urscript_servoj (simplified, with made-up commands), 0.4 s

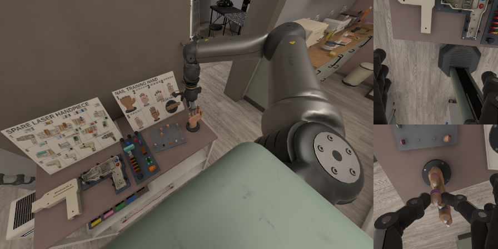R joints 108 55 -117 101 -74 5 150, 531 -354 220, 4 -1 -100, 96 -27 4, 11, tips 0 -15 145, 23 79 145, 0 14 146, -23 78 145. L joints -17 134 23 123 -64 34 -123, 427 339 390, 0 0 -100, 0 -100 0, 126, tips 0 76 145, 23 -74 147, 0 -74 147, -23 -74 147. Torso joints 818. Base. Head -35 53. Camera 116 -42 746, 49 -34 -80, -57 -82 0
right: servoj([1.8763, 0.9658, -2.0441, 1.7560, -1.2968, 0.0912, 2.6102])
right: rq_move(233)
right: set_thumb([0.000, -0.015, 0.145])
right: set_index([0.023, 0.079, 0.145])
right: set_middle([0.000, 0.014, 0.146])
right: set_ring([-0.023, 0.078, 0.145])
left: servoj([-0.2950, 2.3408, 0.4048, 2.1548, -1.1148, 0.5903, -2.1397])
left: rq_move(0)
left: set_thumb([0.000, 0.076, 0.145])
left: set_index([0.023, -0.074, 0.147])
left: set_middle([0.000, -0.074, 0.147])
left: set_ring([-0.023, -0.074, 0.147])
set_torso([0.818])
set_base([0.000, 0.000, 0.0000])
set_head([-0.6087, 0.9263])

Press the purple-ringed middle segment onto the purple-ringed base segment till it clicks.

right: servoj([1.8199, 0.9477, -2.0526, 1.7361, -1.2582, 0.0500, 2.6111])
right: rq_move(255)
right: set_thumb([0.000, -0.008, 0.142])
right: set_middle([0.000, 0.002, 0.142])
right: set_ring([-0.023, 0.079, 0.145])
left: servoj([-0.2942, 2.3403, 0.4047, 2.1557, -1.1150, 0.5901, -2.1394])
set_base([0.000, 0.000, -0.0001])
